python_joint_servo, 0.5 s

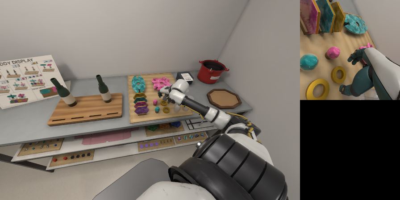R joints -7 59 113 38 -59 16, 445 -455 61, 2 -17 -98, 100 9 1, 66, tips 15 7 124, 24 88 125, 6 88 126, -10 40 66, -21 39 59. Torso joints 323. Base. Head -35 45. Camera 82 -52 622, 54 -40 -74, -57 -82 3
arm.servo_j([-0.116, 1.028, 1.973, 0.662, -1.027, 0.283])
arm.gripper.move(0.066)
arm.move_thumb(0.015, 0.007, 0.124)
arm.move_index(0.024, 0.088, 0.125)
arm.move_middle(0.006, 0.088, 0.126)
arm.move_ring(-0.010, 0.040, 0.066)
arm.move_little(-0.021, 0.039, 0.059)
torso.move(0.323)
base.move(0.000, 0.000, 0.000)
head.move(-0.608, 0.784)

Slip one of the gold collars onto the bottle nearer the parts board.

arm.servo_j([-0.088, 0.932, 1.928, 0.622, -1.044, 0.216])
arm.move_thumb(0.015, 0.006, 0.124)
arm.move_ring(-0.010, 0.040, 0.065)
